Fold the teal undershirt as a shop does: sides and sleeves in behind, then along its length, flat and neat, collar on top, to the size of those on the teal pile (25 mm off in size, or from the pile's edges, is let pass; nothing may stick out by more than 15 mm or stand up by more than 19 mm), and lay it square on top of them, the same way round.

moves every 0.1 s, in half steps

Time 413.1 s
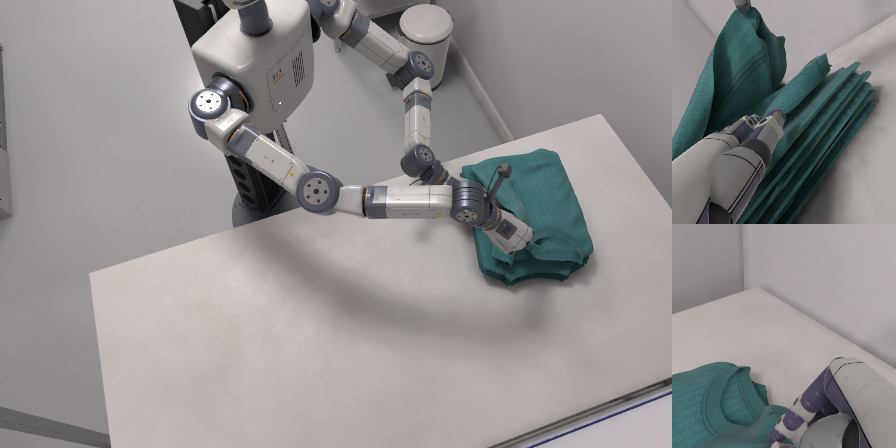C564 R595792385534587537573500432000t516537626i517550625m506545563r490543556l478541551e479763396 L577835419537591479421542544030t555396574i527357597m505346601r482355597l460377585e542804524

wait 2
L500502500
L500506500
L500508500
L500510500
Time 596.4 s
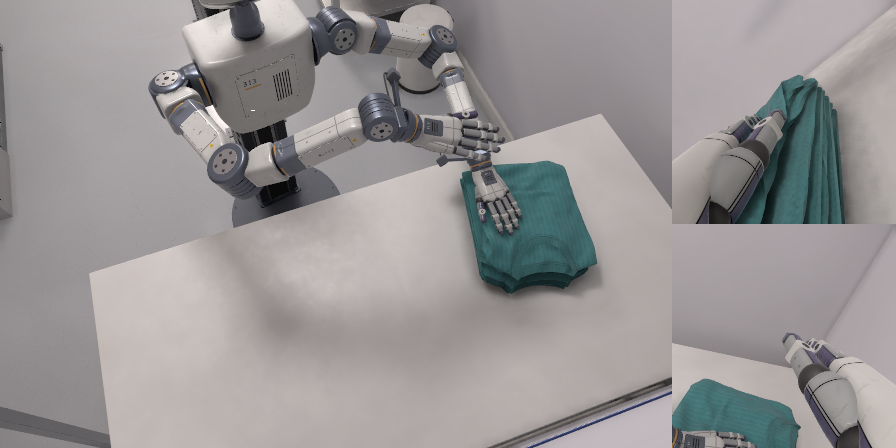C564 R550743415533592520594469487030t555604574i527644597m505654602r482645597l460623585e436738395 L589835418514590460470543585030t555396575i527357597m504346601r482355597l460377585e559794538

L494506499
L492504498
L492504498502502500500r501501501
L490504498
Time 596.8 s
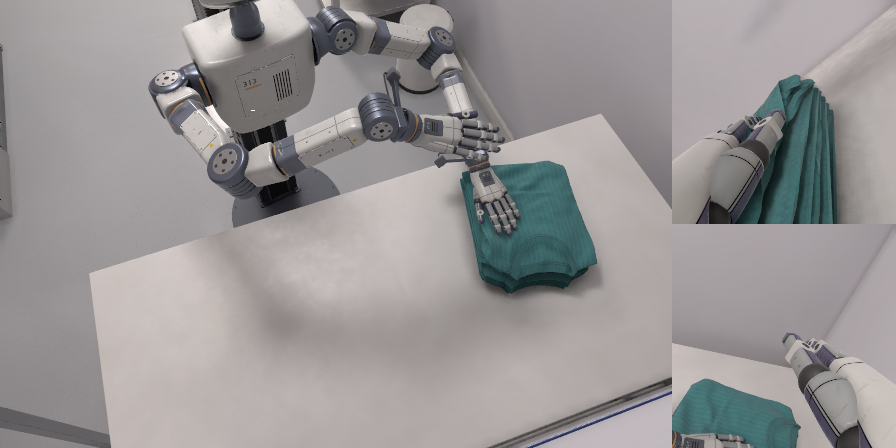C564 R550743415533592520594469487030t555604574i527644597m505654602r482645597l460623585e436738395 L588835418514590460470543585030t555396575i526356596m504346601r482354597l460377585e558795538

L490504498m501501501
L490504498r501501501
L490504498m501502502
L488506499
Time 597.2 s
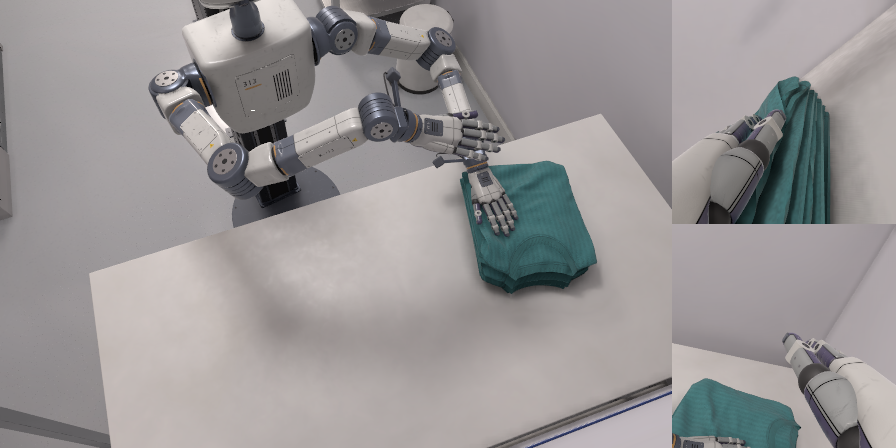C564 R550743415533592520594469487030t555604574i527644597m505654602r482645597l460623585e436738395 L587835417513590460470543585030t555396575i526356596m504346601r482355597l460377585e558796538

L490506500i501501502r501501501
L492504498
hold
Li502501501l501501500
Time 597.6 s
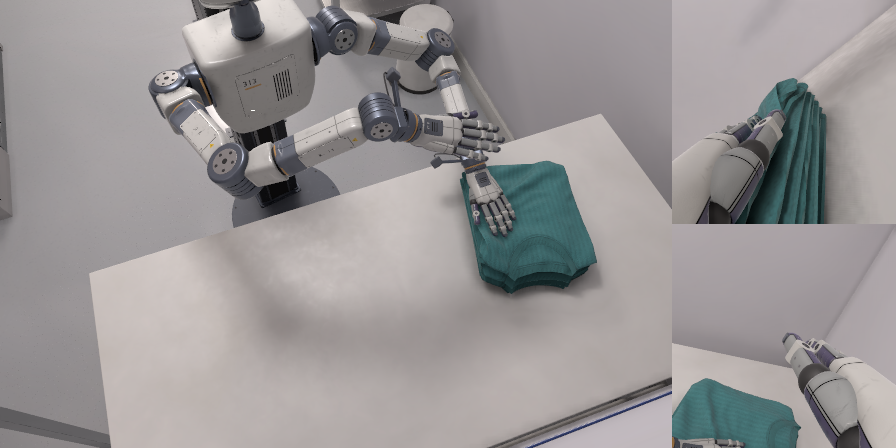C564 R550743415533592520594469487030t555604574i527644597m505654602r482645597l460623585e436738395 L586835417513590459470543585030t555396575i526356596m504346601r482355597l460377585e557796538

Li502500500m502501502
Lr501501501
Li502501501
Li501503502m501502502l500500501
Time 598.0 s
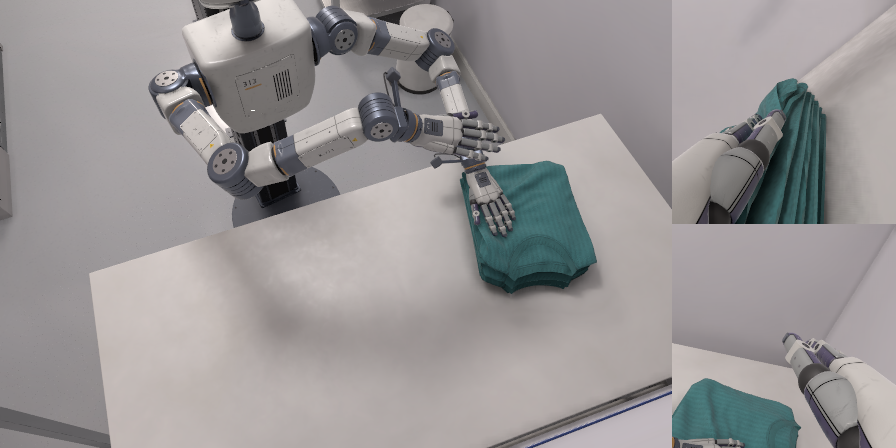C564 R550743415533592520594469487030t555604574i527644597m505654602r482645597l460623585e436738395 L586835417513590459470543585031t555396575i527355596m505346602r483355597l460378585e557796538

Li501503502
L498508500m501502502r500501502
L498514501
L498518501m500502502
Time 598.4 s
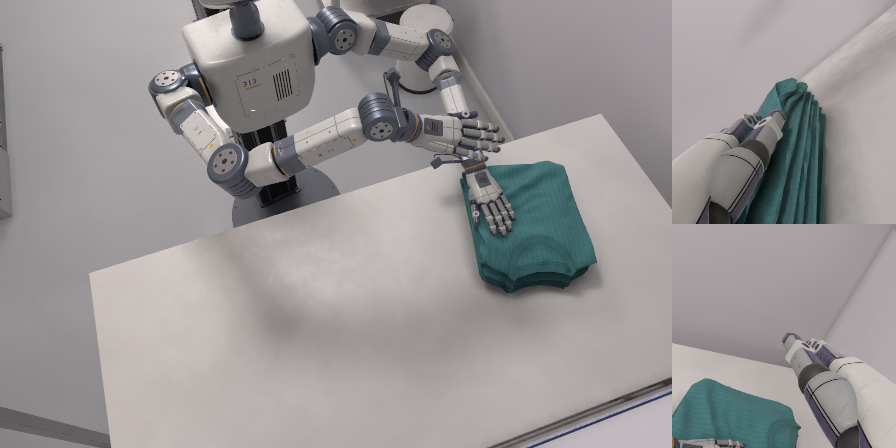C564 R550743415533592520594469487030t555604574i527644597m505654602r482645597l460623585e436738395 L586836417514590459470543585030t555396575i527357596m505346602r482355597l460377585e557797538

L498520501l499500500
L498522500i501502503
L498524500m501504504r500503502
L498528501i500504505m501504505l500501500
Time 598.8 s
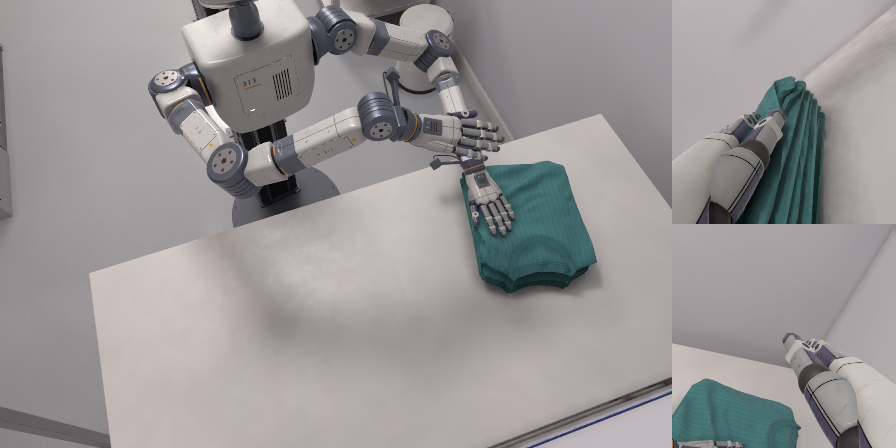C564 R550743415533592520594469487030t555604574i527644597m505654602r482645597l460623585e436738395 L586837417515590458471545585031t555396575i527355594m504345600r482354596l460377585e556798538

L498530501t500500499r501504503
L498534501i500505506m501505506r501504504
L498538501m501506507r501504505l501501502
L498540501t501500500i501506508m501507508r501505506
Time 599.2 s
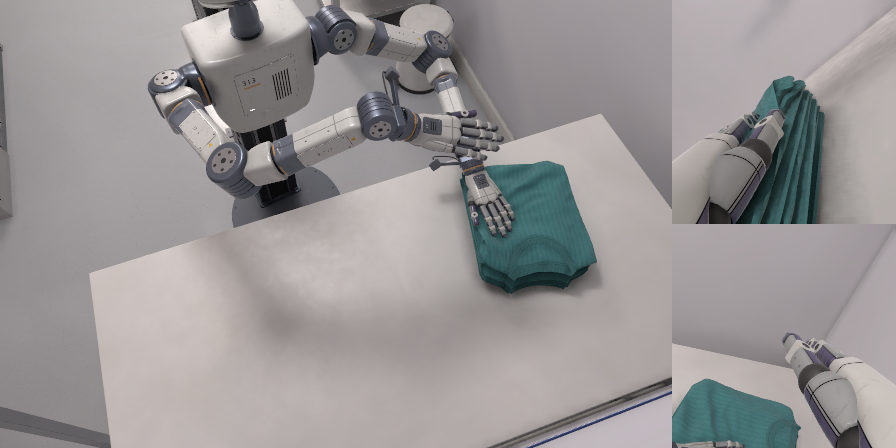C564 R550743415533592520594469487030t555604574i527644597m505654602r482645597l460623585e436738395 L586838417515589457471546584032t555396574i527354594m504344599r482354594l460376583e556799538

L498544501i501507508r501505507l501502503
L503504497502500500500i501508509m501508509r501506507l500503504
Lr501506508
Li501507507m501507507r501505506
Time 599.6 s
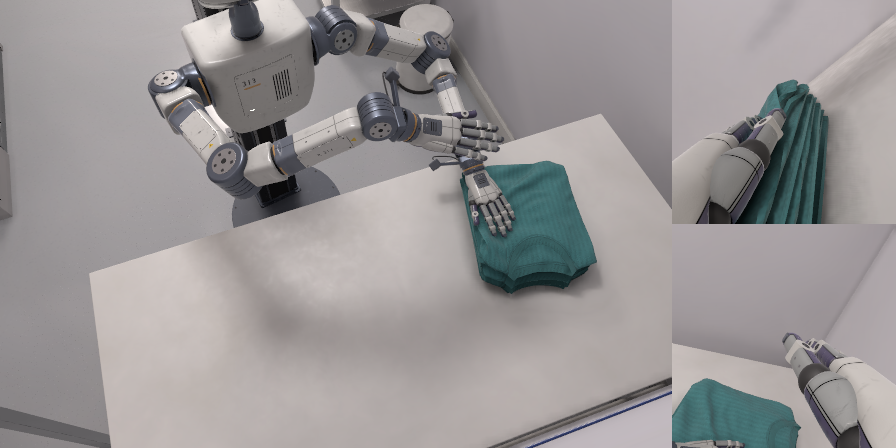C564 R550743415533592520594469487030t555604574i527644597m505654602r482645597l460623585e436738395 L586837416517587455472548583029t556396574i527357597m504348603r482356599l460377586e555800538

Lm501505505r501503504
L500514502505500503500r501503502
Li500504504m501503503
L500514502i500503504r500502501
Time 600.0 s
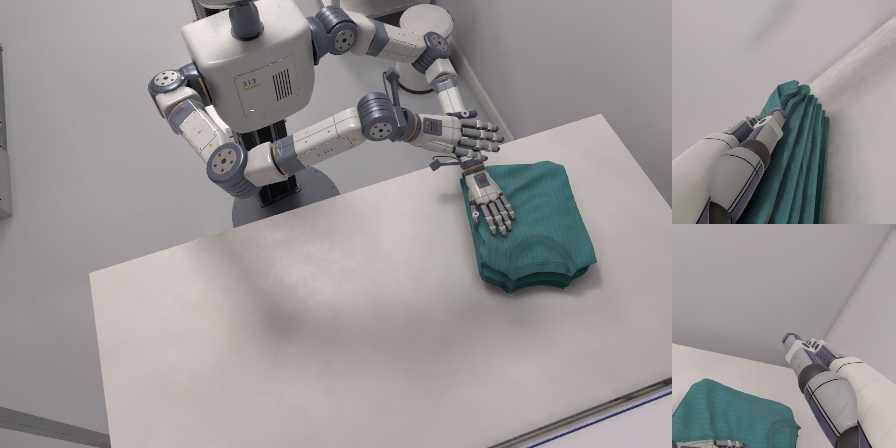C564 R550743415533592520594469487030t555604574i527644597m505654602r482645597l460623585e436738395 L586837416516587454471549583028t556396574i528358599m505349604r483357600l460378587e555800538

L500504502i499503503r500501501l500500499
L500494502i499503503m500502503r500501501
L500480500m500502502r500500501
L500466500i500501501m500501501r500499500l500499499
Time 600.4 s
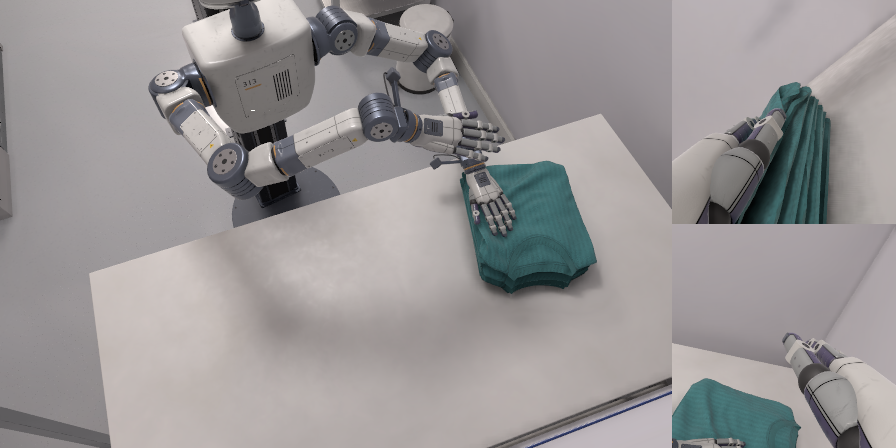C564 R550743415533592520594469487030t555604574i527644597m505654602r482645597l460623585e436738395 L586834416516588456471547583027t556396574i527360600m505350606r483357600l460378586e556798539

L500458500m500500499r500499499
L500456500i500497497m499497497r500499498
L500464500m499497496
L500472500i500497497
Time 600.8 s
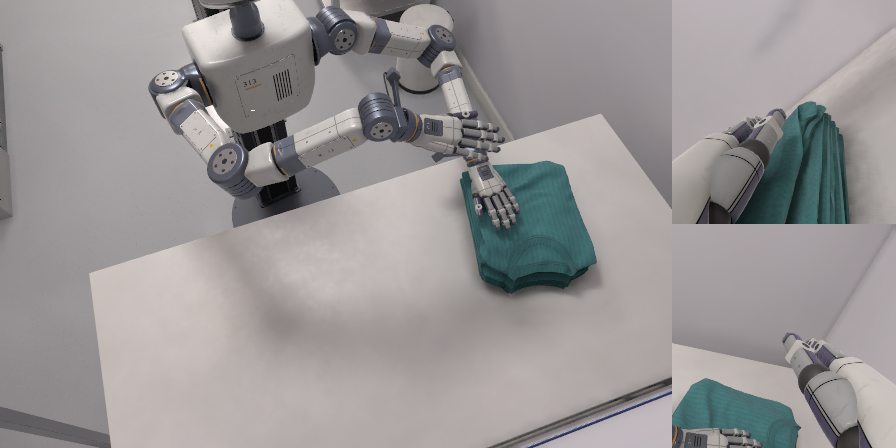C564 R550743415533592520594469487030t555604574i527644597m505654602r482645597l460623585e436738396 L586826416515589456471546584028t556396574i527358598m504348603r483356598l460377585e559794539

L500486500m500499499
hold
hold
L500498500
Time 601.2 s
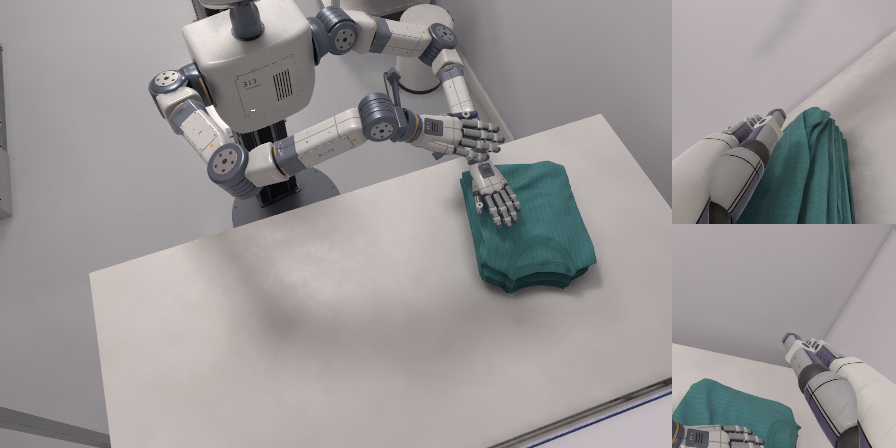C564 R550743415533592520594469487030t555604574i527644597m505654602r482645597l460623585e436738395 L586824416515589456471546584030t556396574i527356597m504347602r483356598l460377585e559793539

L501490504501500502500
L502478511503500503500
L504464519505500505500
L508452527506500508500
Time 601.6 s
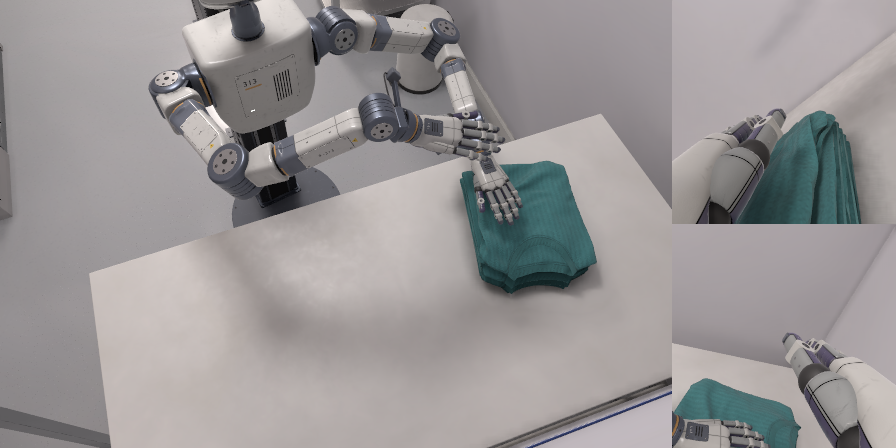C564 R550743415533592520594469487030t555604574i527644597m505654602r482645597l460623585e436738395 L586820419513590458470544585030t556396574i527356597m504347602r483356598l460377585e561788541

L513440534508500508500
L516438539508498508500
L519438540508498510500
L523442542506498510500
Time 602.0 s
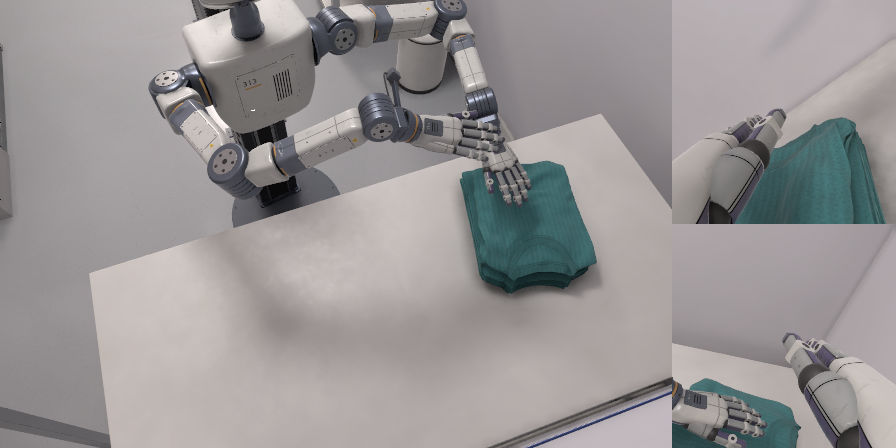C564 R550743415533592520594469487030t555604574i527644597m505654602r482645597l460623585e436738395 L589807427508593464466537587030t556396574i527356597m504347602r483356598l460377585e564771547

L530444546506498510500
L534446547506498510500
L538448548504498509500
L542450549504498509500
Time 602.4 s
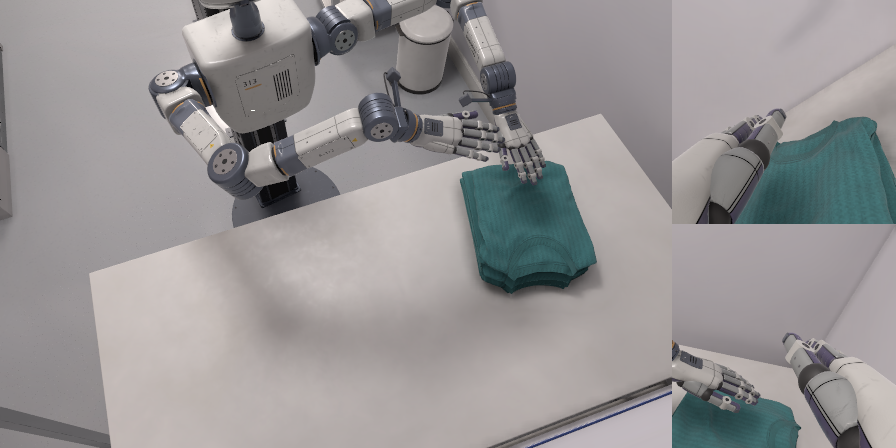C564 R550743415533592520594469487030t555604574i527644597m505654602r482645597l460623585e436738395 L596795437502594467463531588030t556396574i527356597m504347602r483356598l460377585e563746552

L542450549506498510500
L539452550506498510500
L537454554504498509500
L534456555504496509500
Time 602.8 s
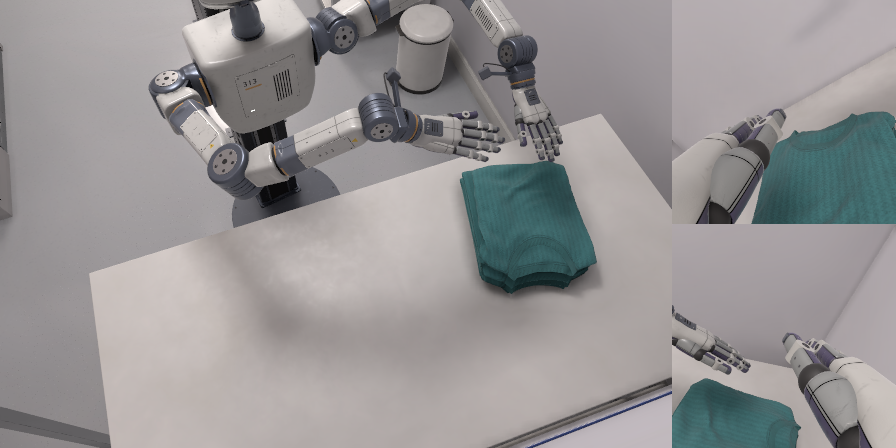C564 R550743415533592520594469487030t555604574i527644597m505654602r482645597l460623585e436738395 L604785448496595470460526588030t556396574i527356597m504347602r483356598l460377585e559738556

L532456555506496510500
L532458557506496510500
L529460558504496509500
L529462560504496509500
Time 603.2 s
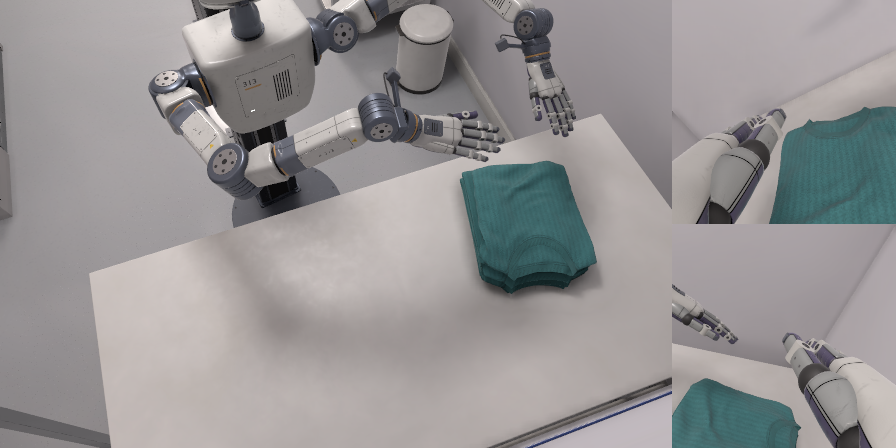C564 R550743415533592520594469487030t555604574i527644597m505654602r482645597l460623585e436738395 L610777459491596473456521587030t556396574i527356597m504347602r483356598l460377585e556734560

L526466555504496509500
L521472548504498507500
L518480537505498505500
L512486526
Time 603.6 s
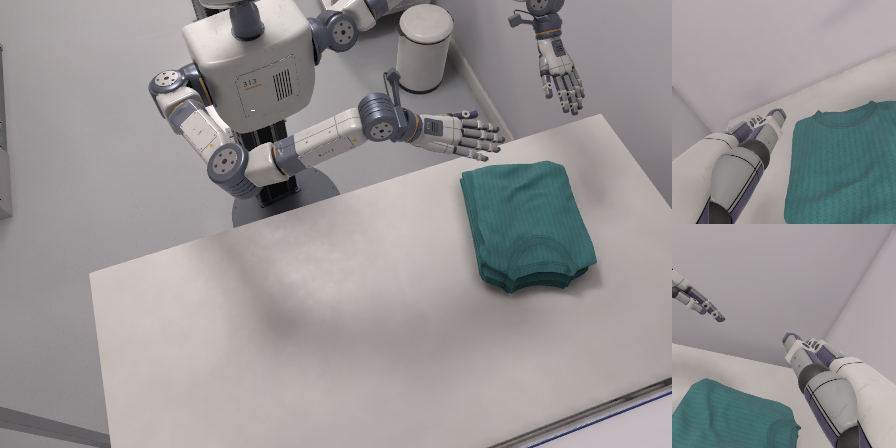C564 R550743415533592520594469487030t555604574i527644597m505654602r482645597l460623585e436738395 L615769471486596476453515587030t556396574i527356597m504347602r483356598l460377585e555733562

L505494514501500502500
L501498504
hold
hold
hold
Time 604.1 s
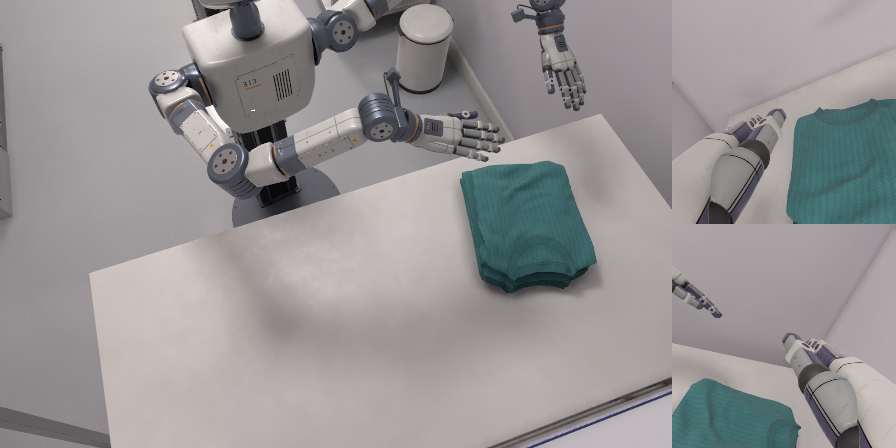C564 R550743415533592520594469487030t555604574i527644597m505654602r482645597l460623585e436738395 L616768473485596476452514587030t556396574i527356597m504347602r483356598l460377585e554733562

hold
L510504500500498500500
L521510499500494502500
L535516498499492504500
L548518497499492504500e522524474
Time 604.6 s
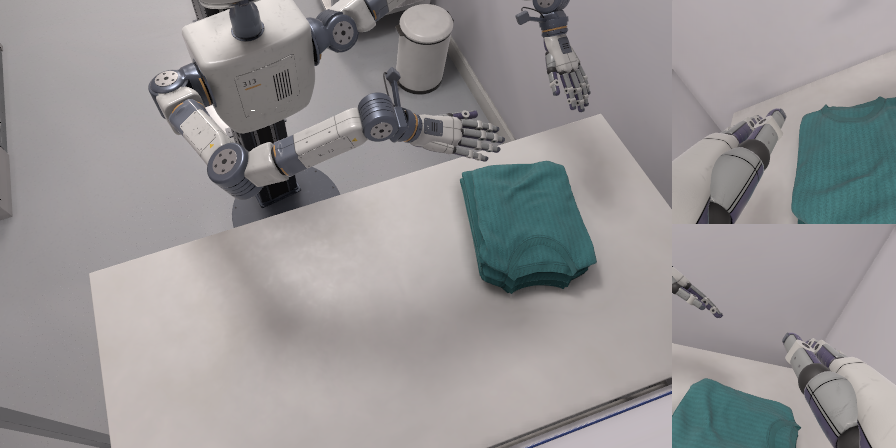C564 R550743415533592520594469487030t555604574i527644597m505654602r482645597l460623585e436738395 L620770473485596475449514585030t556396574i527356597m504347602r483356598l460377585e557735560

L557524495499490504500
L561524494501488504500
L552522496501490504500e528552461
L541520501499490504500
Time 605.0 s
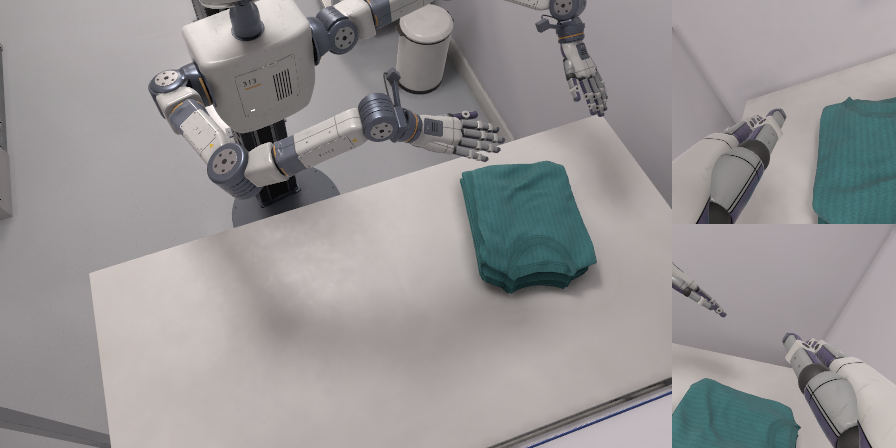C564 R550743415533592520594469487030t555604574i527644597m505654602r482645597l460623585e436738395 L632775472483595474443512581030t556396574i527356597m504347602r483356598l460377585e563745552

L534514502500492502500
L535510500500492502500
L542514498500492502500
L550520495499490504500
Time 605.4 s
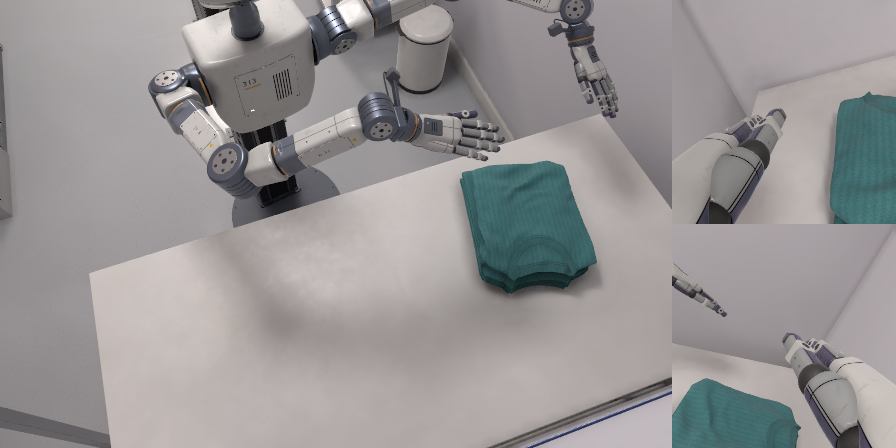C564 R550743415533592520594469487030t555604574i527644597m505654602r482645597l460623585e436738395 L640778472482594472438511577030t556396574i527356597m504347602r483356598l460377585e565739546

L555524494499488504500
L554524496499490504500
L544520498501492502500
L531514497501492502500
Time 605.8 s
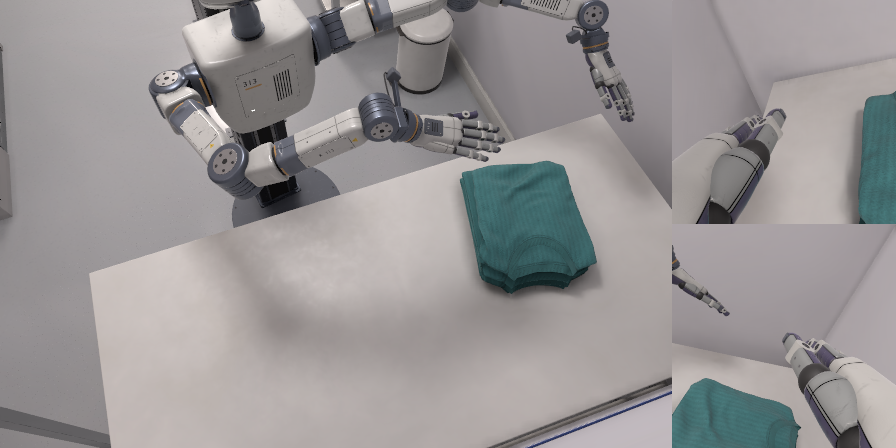C564 R550743415533592520594469487030t555604574i527644597m505654602r482645597l460623585e436738395 L651782471481594471432509573030t556396574i527356597m504347602r483356598l460377585e569738531

L519508498
hold
hold
L498502500
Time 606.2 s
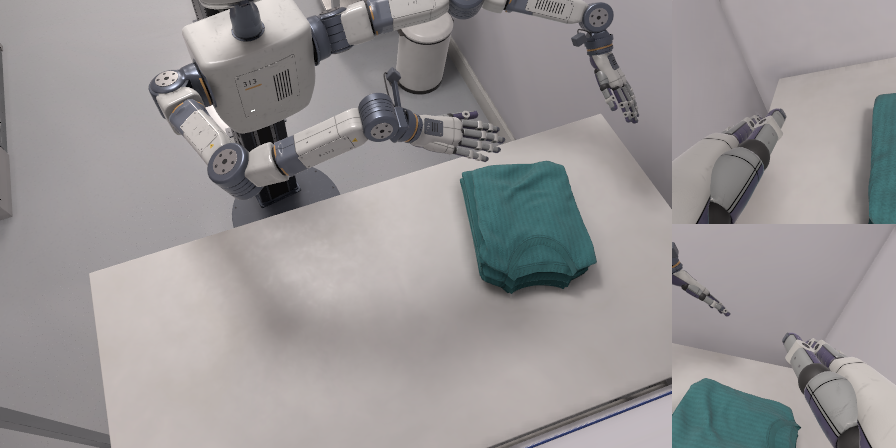C564 R550743415533592520594469487030t555604574i527644597m505654602r482645597l460623585e436738395 L654783471481594470430509571030t556396574i527356597m504347602r483356598l460377585e569739527

L492504498500500498500e498506524
L484506496501502496500
L473508494502504492500
L463512489502506490500
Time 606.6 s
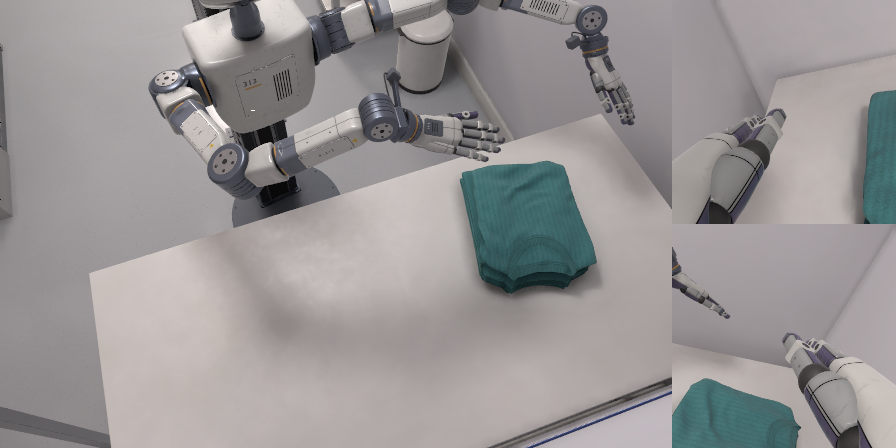C564 R550743415533592520594469487030t555604574i527644597m505654602r482645597l460623585e436738395 L650785470484595472432510572030t556396574i527356597m504347602r483356598l460377585e568739534

L454514485501506488500
L448518484503506488500
L444520483503508488500
L446518483503508488500
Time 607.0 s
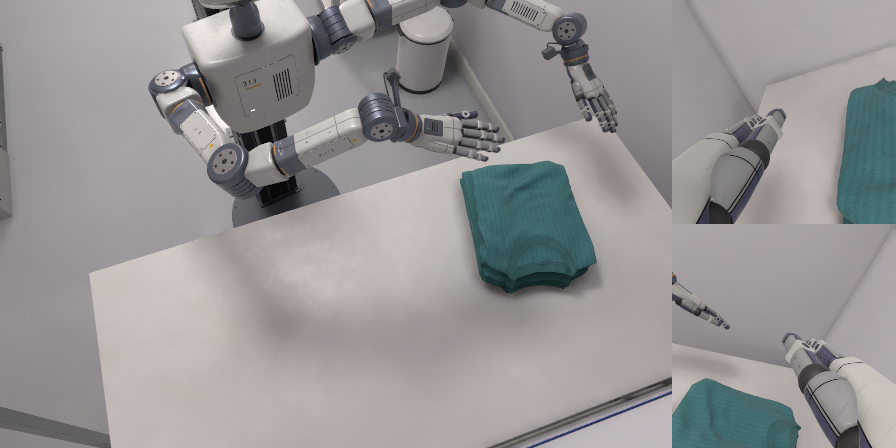C564 R550743415533592520594469487030t555604574i527644597m505654602r482645597l460623585e436738395 L641788467490596474436514575030t556396574i527356597m504347602r483356598l460377585e565747548

L447518481501508488500
L449518482503508486500
L450518484503508486500
L450518484503508486500
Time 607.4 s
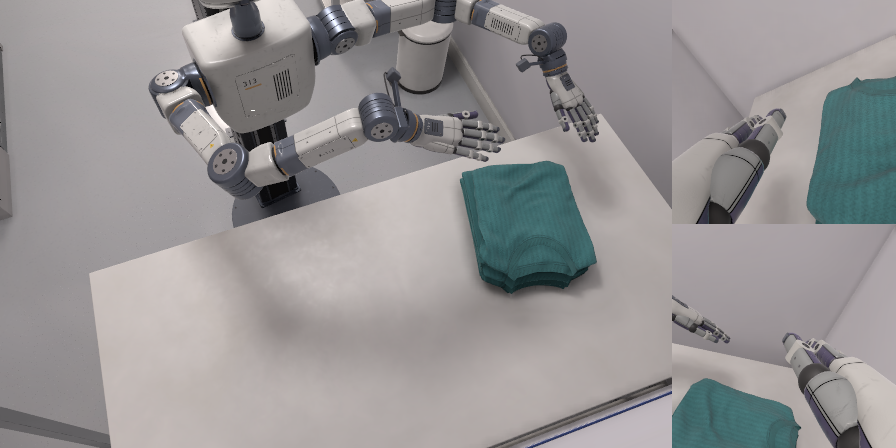C564 R550743415533592520594469487030t555604574i527644597m505654602r482645597l460623585e436738395 L629792463499597476442519579030t556396574i527356597m504347602r483356598l460377585e562767553

L450518484503508486500e484540517
L450518484503508488500
L450518484503508488500
L450516484503508488500
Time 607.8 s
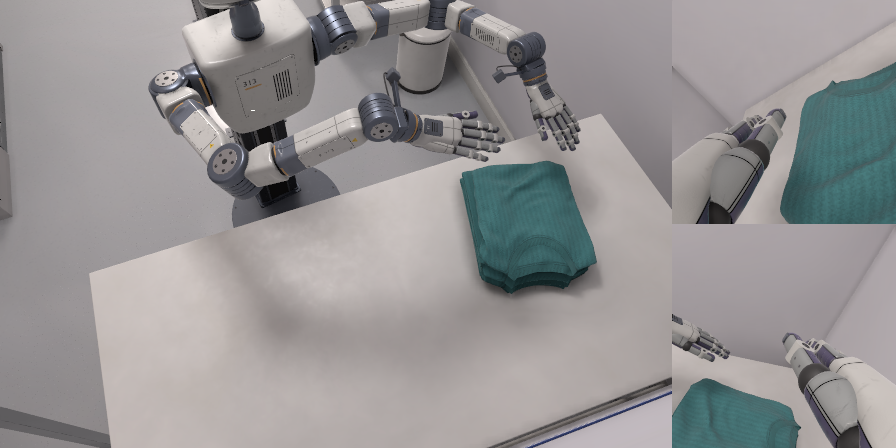C564 R550743415533592520594469487030t555604574i527644597m505654602r482645597l460623585e436738395 L619796459507597478449523583030t556396574i527356597m504347602r483356598l460377585e559775556

L452516485502506490500
L453518483499506494500
L456518479499506496500
L458516476499506498500
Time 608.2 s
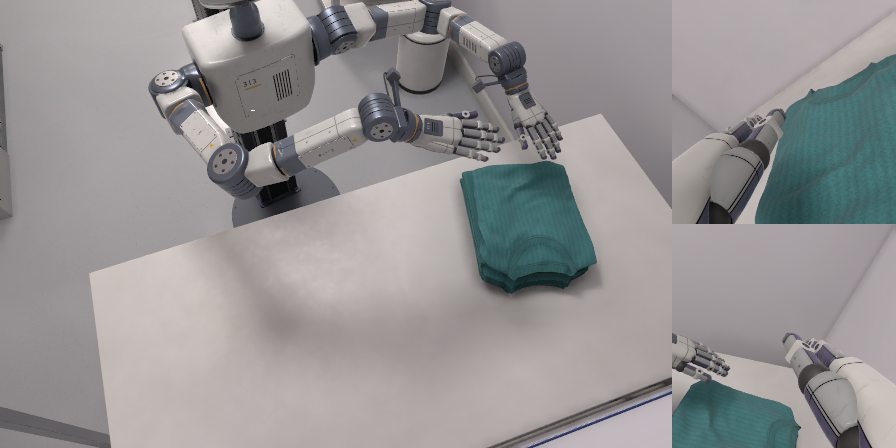C564 R550743415533592520594469487030t555604574i527644597m505654602r482645597l460623585e436738395 L609799456512597478454525585030t556396574i527356597m504347602r483356598l460377585e556780558

L460514470498506500500
L459516466498506500500
L461516464498506500500
L462514460496506499500e510482494
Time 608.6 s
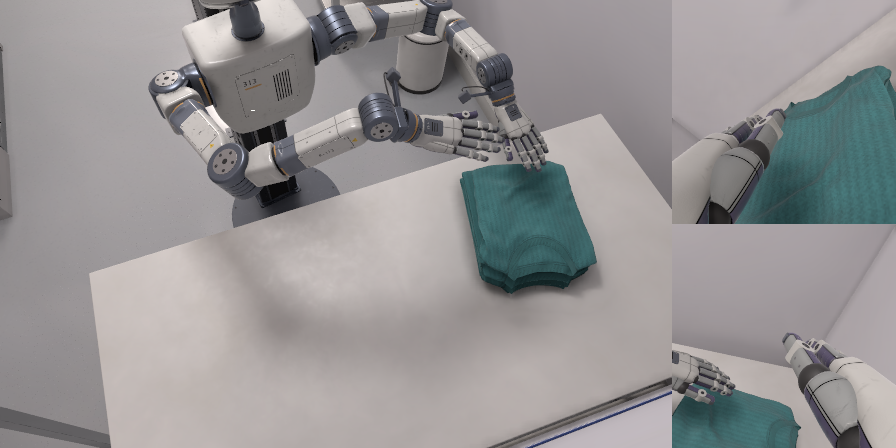C564 R550743415533592520594469487030t555604574i527644597m505654602r482645597l460623585e436738395 L600803448512596476458527587030t556396574i527356597m504347602r483356598l460377585e557780557

L465514457496506499500e515472489
L465514455496506499500e518468484
L466514453496506499500
L468514453498506500500
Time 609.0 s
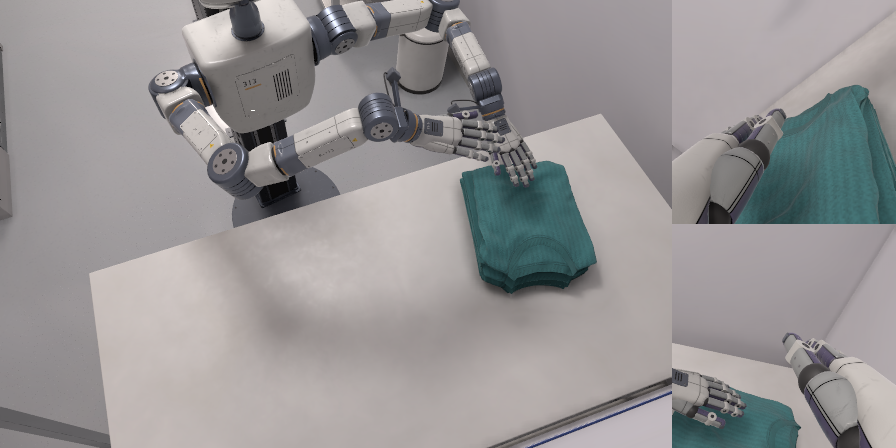C564 R550743415533592520594469487030t555604574i527644597m505654602r482645597l460623585e436738395 L594805440512596473462529588030t556396574i527356597m504347602r483356598l460377585e561772554

L472516454498506500500e516494469
L474516455496504499500e504546464
L470520452496506499500
L472520454498506500500
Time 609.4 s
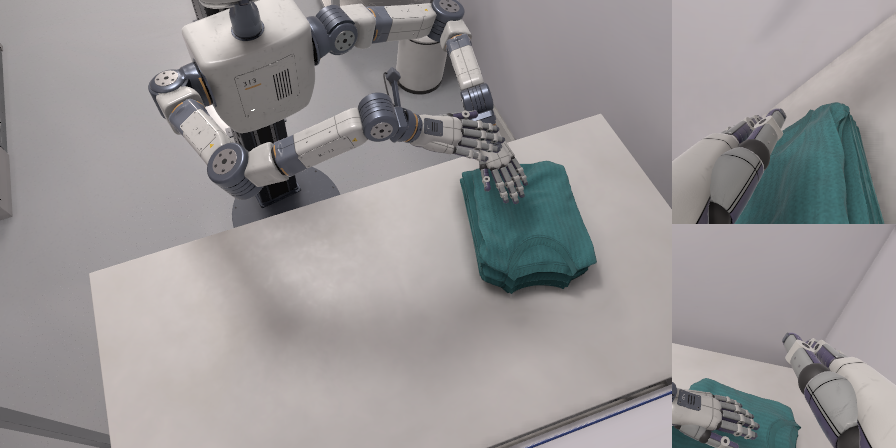C564 R550743415533592520594469487030t555604574i527644597m505654602r482645597l460623585e436738395 L587809428511595471466531589030t556396574i527356597m504347602r483356598l460377585e563778546

L474520455498506500500
L475520457497504497500
L475522457499504494500
L475524457502504490500
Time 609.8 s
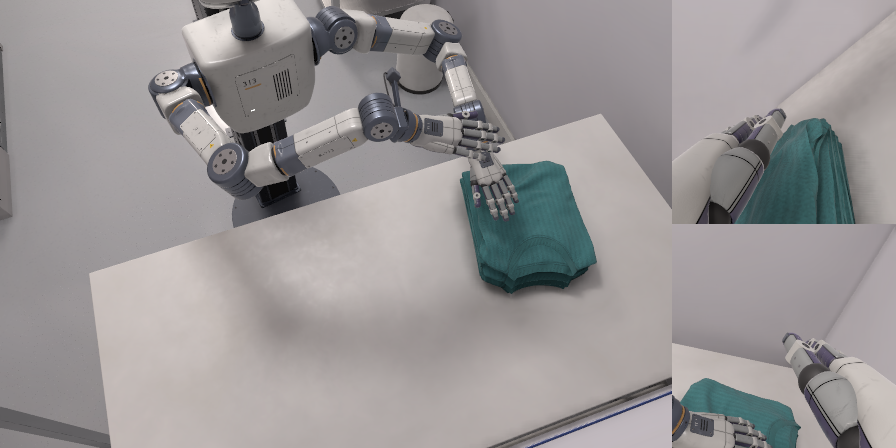C564 R550743415533592520594469487030t555604574i527644597m505654602r482645597l460623585e436738395 L581814419512595470470533590030t556396574i527356597m504347602r483356598l460377585e561789537

L477526458501504488500
L479528458501504488500
L481530459503504488500
L483530457503502488500
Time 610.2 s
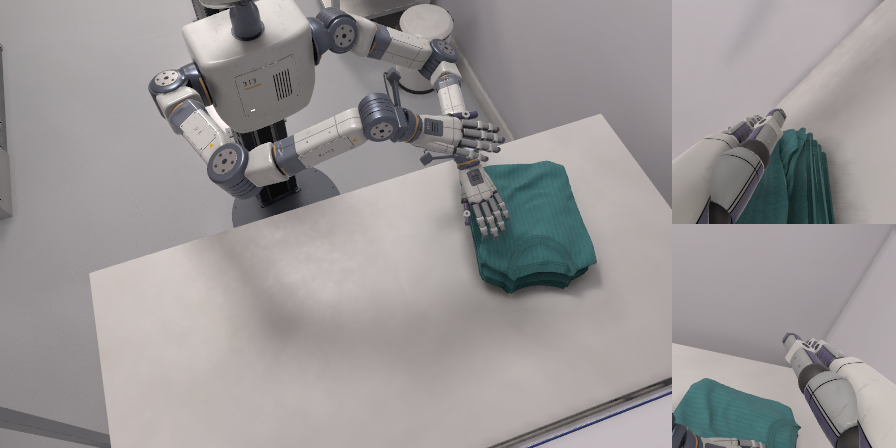C564 R550743415533592520594469487030t555604574i527644597m505654602r482645597l460623585e436738395 L577819411519594471475534591030t556396574i527356597m504347602r483356598l460377585e559798527

L483530459503502488500
L486526466502502490500
L491518475500502492500
L495514485499502494500
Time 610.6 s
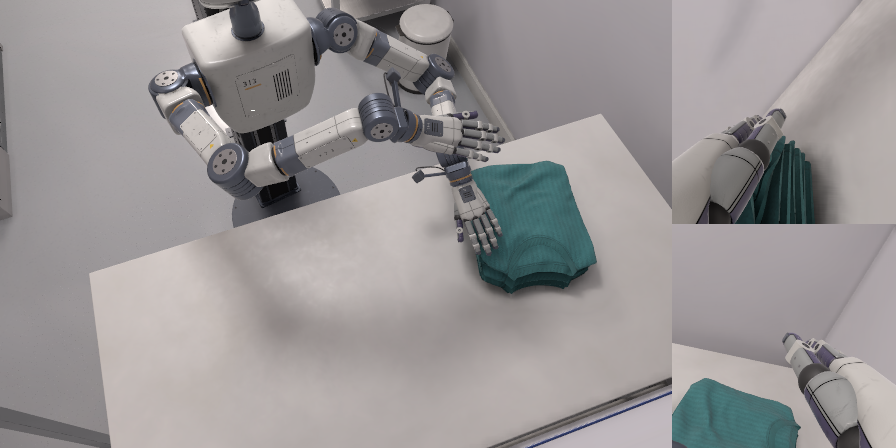C564 R550743415533592520594469487030t555604574i527644597m505654602r482645597l460623585e436738395 L574825403525593472479533592030t556396574i527356597m504347602r483356598l460377585e556803519

L498508491
hold
L498500500
hold
hold
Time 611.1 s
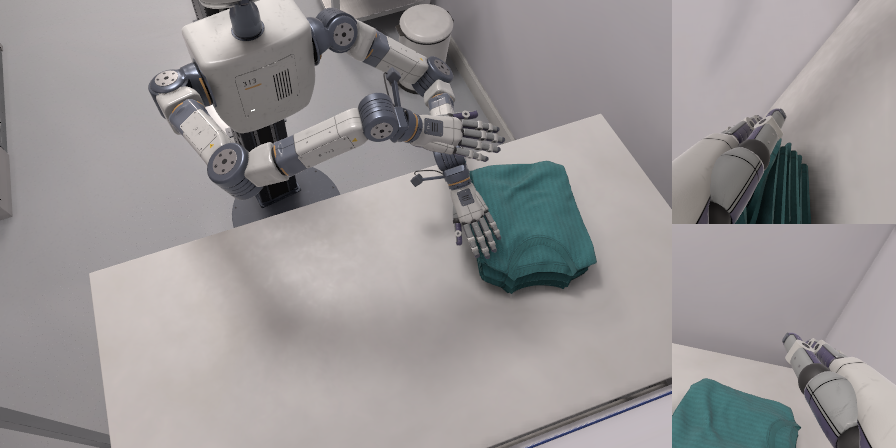C564 R550743415533592520594469487030t555604574i527644597m505654602r482645597l460623585e436738395 L574826401527592472480534592030t556396574i527356597m504347602r483356598l460377585e556804518

L500504500
L500510500
L500516500
L500518500
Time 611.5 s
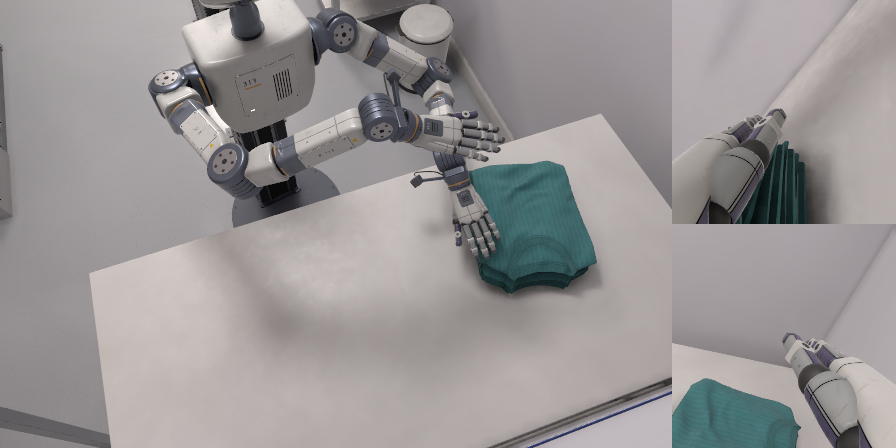C564 R550743415533592520594469487030t555604574i527644597m505654602r482645597l460623585e436738395 L574828401527592472480534592030t556396574i527356597m504347602r483356598l460377585e555805519

L502522500
L502524500
L500524500
L500520498498500501500
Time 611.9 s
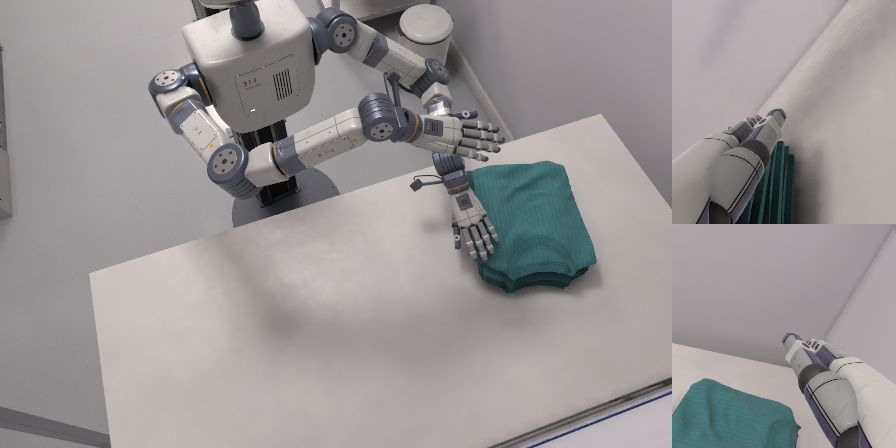C564 R550743415533592520594469487030t555604574i527644597m505654602r482645597l460623585e436738395 L574832401527592472480534592030t556396574i527356597m504347602r483356598l460377585e554807519

L500516498
L500512500
L500508500
L500504500
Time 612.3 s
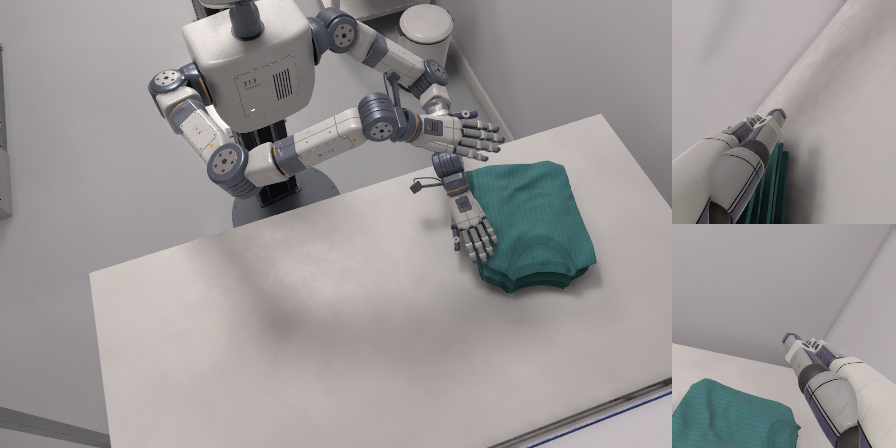C564 R550743415533592520594469487030t555604574i527644597m505654602r482645597l460623585e436738395 L574835401527592470480535591030t556396574i527356597m504346601r483355597l460377585e553808519

Lr499500501
hold
hold
Lm501502502r500500499
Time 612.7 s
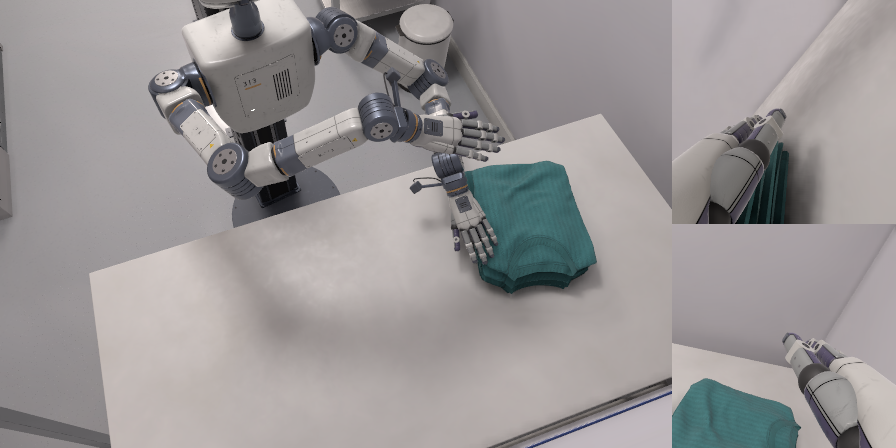C564 R550743415533592520594469487030t555604574i527644597m505654602r482645597l460623585e436738395 L574835401527592470480535591030t556396574i527356597m504346601r482354597l460377585e553808519

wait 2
Lr500499498
Lm501502502r500499498
hold
L502502500r500499497
L504502499m501502502r500499497
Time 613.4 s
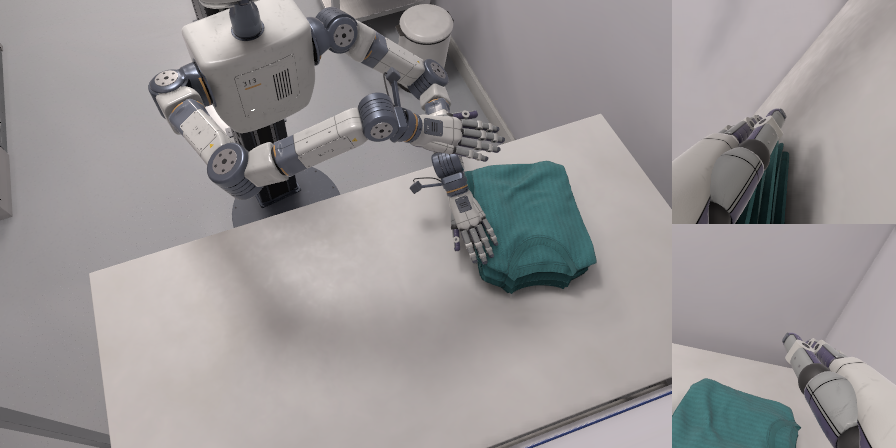C564 R550743415533592520594469487030t555604574i527644597m505654602r482645597l460623585e436738395 L574835401527592470480535591030t556396574i527356597m504347601r482356599l460377585e553808519

L506502499r500499496
L508502500r499498495
L511502498m500501502r499497493
L511502498r500499497
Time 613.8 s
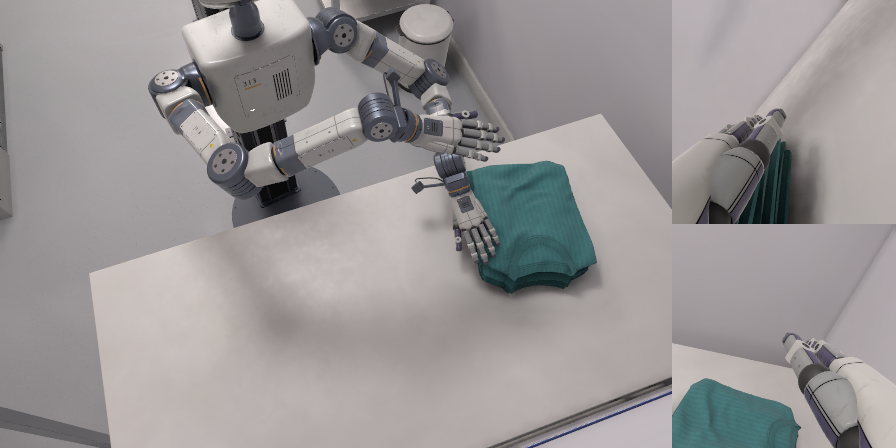C564 R550743415533592520594469487030t555604574i527644597m505654602r482645597l460623585e436738395 L576835400527592470480535592030t556396574i527356597m506346601r482354594l460377585e553807519

L511502498m499502503r500500501
L511502498m498502503r500502505
L511500498
L511500498m498503503
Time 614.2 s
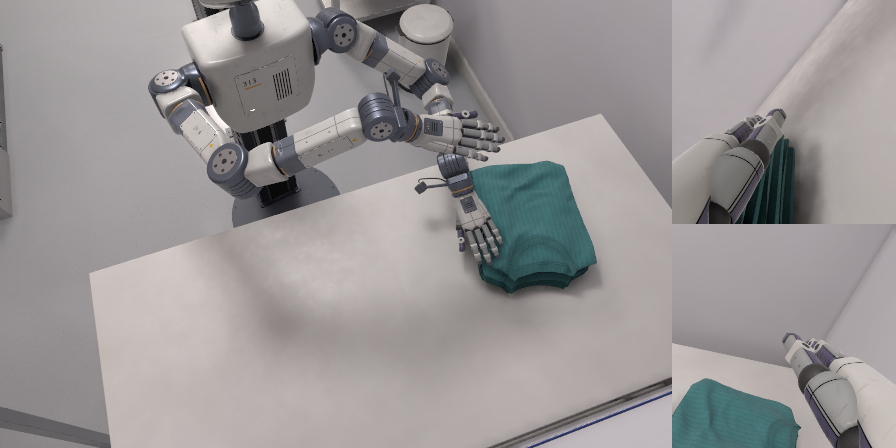C564 R550743415533592520594469487030t555604574i527644597m505654602r482645597l460623585e436738395 L577835400527592470480535592030t556396574i527356597m505346601r482354595l460377585e554807519

L511502498m498503503
L511502498
L511502498m498502502
L511502498r501501501
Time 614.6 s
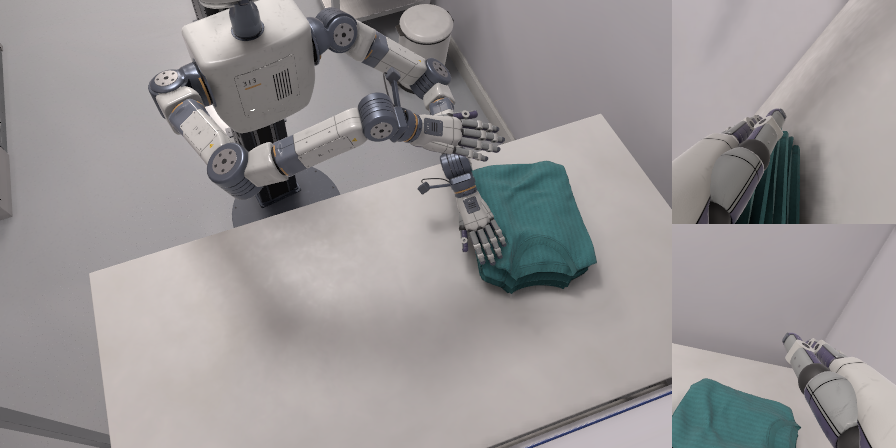C564 R550743415533592520594469487030t555604574i527644597m505654602r482645597l460623585e436738395 L579835400527592470481535592030t556396574i527356597m505347602r482354597l460377585e554806518

L508502500
L506500499
Lr500501501
hold
